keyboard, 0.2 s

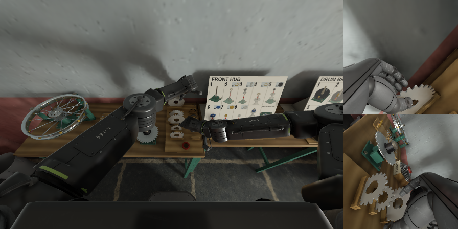R 75 527 322, -8 89 44, -91 -25 32, 36, tips 13 6 105, 13 73 106, 6 37 63, -8 34 55, -18 33 50. L 55 517 543, -21 98 0, -1 0 -100, 18, tips 13 -24 104, 20 -55 105, 5 -55 105, -9 -34 55, -18 -33 50. Base. Head 0 52. Camera 1475, 0 79 61, 100 0 0

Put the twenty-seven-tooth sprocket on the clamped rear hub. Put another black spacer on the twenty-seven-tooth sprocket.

R> d25 f11 w5 i6 q6 l7
